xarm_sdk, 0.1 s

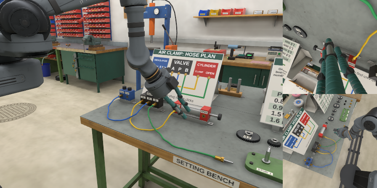R 512 -413 956, 48 -41 -77, -58 51 -64, 25. Camera -158 -671 1283, 77 54 -34, 57 -82 0
arm.set_servo_cartesian([512.3, -412.7, 956.5, -140.6, 0.2, -130.7])
arm.set_gripper_position(168)

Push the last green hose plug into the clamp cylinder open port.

arm.set_servo_cartesian([477.8, -455.5, 956.5, -140.6, 0.2, -145.7])
